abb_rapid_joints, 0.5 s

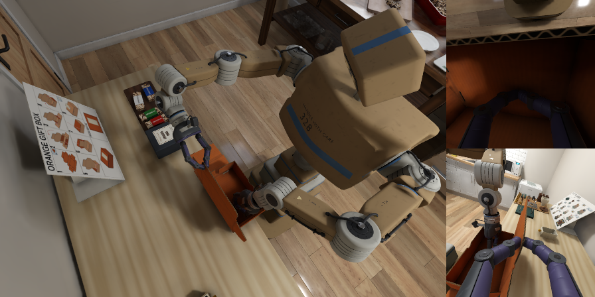R joints 102 13 -86 23 -83 65 96, 523 -87 1129, -4 93 -37, 96 13 23, 0, tips 0 -6 146, 0 8 146. L joints 100 7 -111 90 -55 -2 85, 444 38 874, 22 -24 -95, 0 97 -25, 0, tips 0 3 141, 0 -8 144. Torso joints 478. Base. Camera 649 171 1781, -28 -38 -88, -86 51 6
T_ROB_R: MoveAbsJ [101.8,13.1,-86.0,23.4,-82.7,65.0,95.9], vmax, fine, tool0;
T_ROB_R: g_MoveTo 0.0;
T_ROB_R: Set_thumb [0.0,-5.5,145.7];
T_ROB_R: Set_index [0.0,8.1,146.2];
T_ROB_L: MoveAbsJ [100.4,7.5,-110.7,90.2,-54.9,-2.3,84.8], vmax, fine, tool0;
T_ROB_L: g_MoveTo 0.0;
T_ROB_L: Set_thumb [0.0,2.9,140.6];
T_ROB_L: Set_index [0.0,-7.7,143.8];
Set_torso [478.5];
Set_base [0.0,0.0,0.0];

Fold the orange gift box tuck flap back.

T_ROB_R: MoveAbsJ [91.3,29.3,-66.5,58.0,-70.9,46.3,84.6], vmax, fine, tool0;
T_ROB_R: Set_thumb [0.0,10.6,137.0];
T_ROB_R: Set_index [0.0,-15.9,132.5];
T_ROB_L: MoveAbsJ [99.2,6.8,-111.6,89.1,-54.6,-2.7,84.3], vmax, fine, tool0;
T_ROB_L: Set_thumb [0.0,-2.8,138.9];
T_ROB_L: Set_index [0.0,13.7,134.3];
Set_base [0.1,0.0,0.0];
